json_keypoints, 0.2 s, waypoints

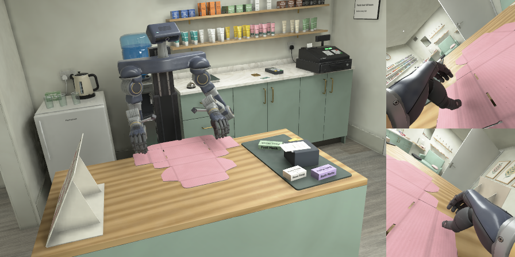R 490 -212 913, 48 5 -88, 88 -3 47, 33, tips 15 18 126, 21 66 125, 4 67 125, -12 65 122, -28 69 109. L 470 180 910, 45 0 -89, -89 0 -45, 62, tips 15 -1 124, 21 -78 125, 4 -78 125, -13 -78 122, -28 -78 110. Base. Camera 1957 -285 1555, -91 20 -35, 25 97 -8
{"right": {"points": [432.5, -217.8, 1018.2, 466.2, -211.0, 900.2, 512.9, -212.8, 925.4], "thumb": [15.0, 18.4, 126.1], "index": [21.0, 66.4, 125.3], "middle": [3.8, 66.6, 125.2], "ring": [-12.1, 64.6, 121.6], "little": [-28.1, 68.9, 109.3]}, "left": {"points": [416.2, 180.7, 1016.7, 433.4, 180.1, 891.1, 506.8, 180.2, 928.0], "thumb": [14.6, -0.7, 123.6], "index": [21.1, -78.0, 125.5], "middle": [4.1, -77.7, 125.3], "ring": [-12.5, -78.3, 121.9], "little": [-28.2, -77.7, 109.9]}, "base": [0.0, 0.0, 0.000]}

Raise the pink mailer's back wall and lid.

{"right": {"points": [447.1, -227.8, 1023.2, 459.4, -208.6, 897.4, 539.2, -216.0, 935.2], "thumb": [15.0, 0.4, 124.6], "index": [21.0, 93.1, 125.3], "middle": [3.8, 88.7, 125.7], "ring": [-12.1, 92.8, 121.7], "little": [-29.5, 93.1, 107.9]}, "left": {"points": [416.5, 142.2, 1020.5, 429.2, 142.1, 895.9, 495.9, 142.1, 923.5], "thumb": [15.1, -13.2, 124.8], "index": [21.1, -79.3, 125.4], "middle": [4.1, -80.2, 125.3], "ring": [-12.5, -80.2, 121.7], "little": [-27.0, -82.4, 108.8]}, "base": [0.1, 0.1, 0.000]}
